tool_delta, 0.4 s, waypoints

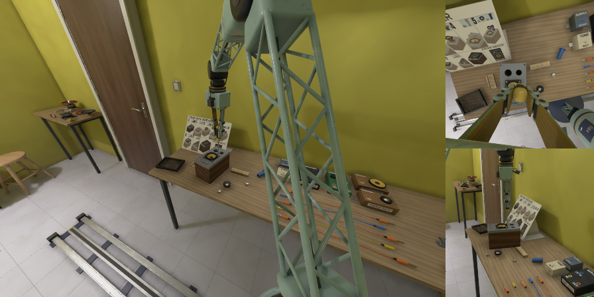R -28 405 821, 0 100 0, 69 0 -72, 30. Base. Head -24 32. Camera 722, 0 54 84, 100 0 0

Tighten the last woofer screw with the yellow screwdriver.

R499497501500500426492 B500500500
